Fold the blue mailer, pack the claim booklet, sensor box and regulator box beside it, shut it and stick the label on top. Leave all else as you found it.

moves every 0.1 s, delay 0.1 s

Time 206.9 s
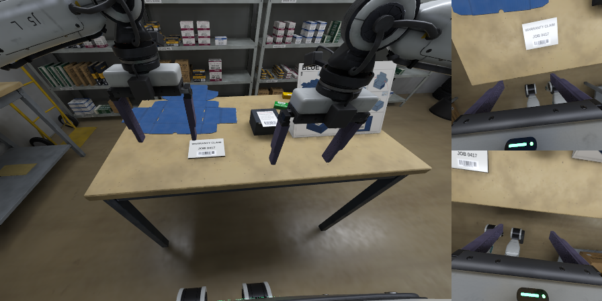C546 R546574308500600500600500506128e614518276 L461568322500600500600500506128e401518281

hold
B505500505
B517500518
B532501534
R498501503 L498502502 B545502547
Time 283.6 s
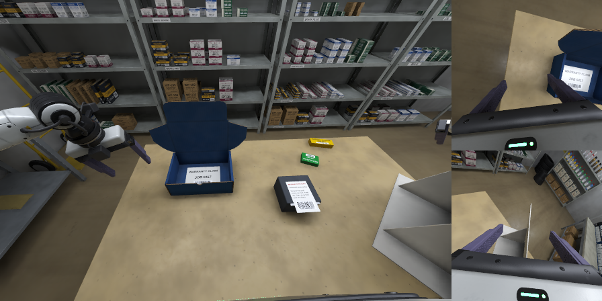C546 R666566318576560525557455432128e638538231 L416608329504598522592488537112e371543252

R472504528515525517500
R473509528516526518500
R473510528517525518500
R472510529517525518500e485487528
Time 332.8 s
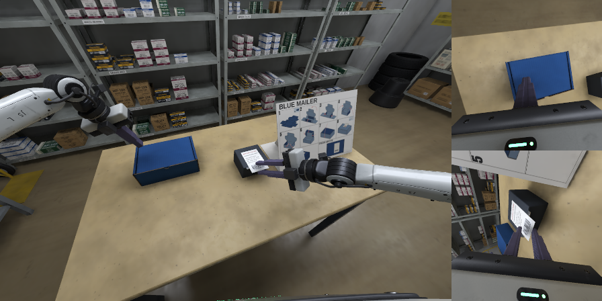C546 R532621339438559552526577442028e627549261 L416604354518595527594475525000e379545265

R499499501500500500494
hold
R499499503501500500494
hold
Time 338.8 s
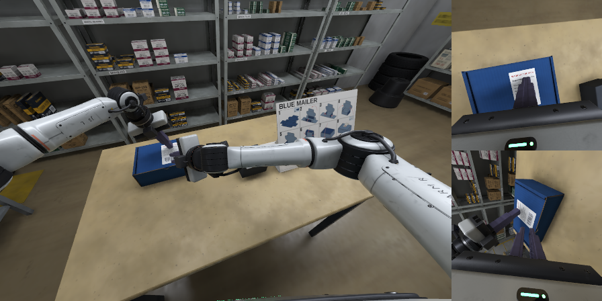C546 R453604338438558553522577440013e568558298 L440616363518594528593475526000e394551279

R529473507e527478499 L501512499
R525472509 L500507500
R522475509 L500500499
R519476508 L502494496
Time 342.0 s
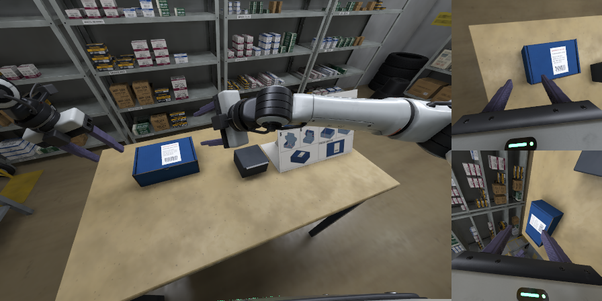C546 R479576343438558552522577440080e595538293 L400596333518594527593475526079e367541243

hold
hold
L499500500
R500500499
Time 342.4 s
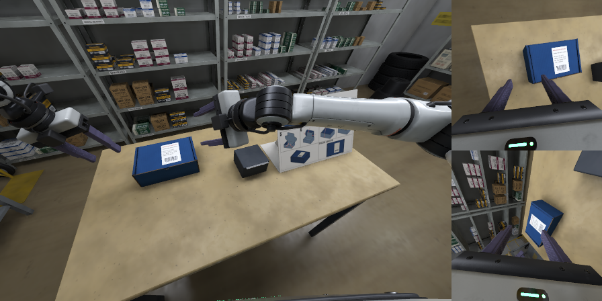C546 R479576343438558552522577440080e595538293 L399595333518595527593475526079e366541243

L500500500
hold
hold
hold
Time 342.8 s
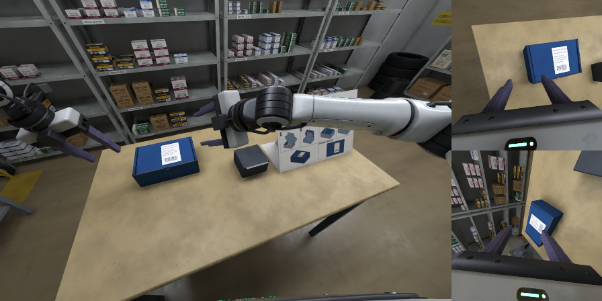C546 R479576342438558553522577440080e595538293 L399595333518595527593475526079e366541243

hold
hold
hold
hold
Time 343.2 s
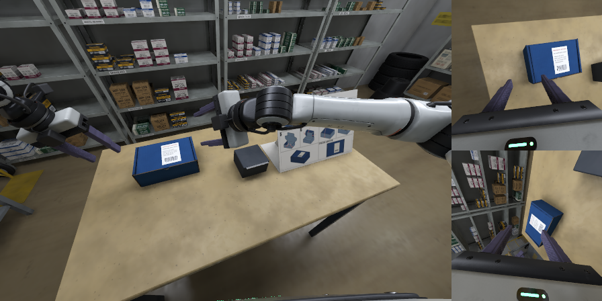C546 R479576342438558552522577440080e595538293 L399595333518595527593475526079e366541243

done
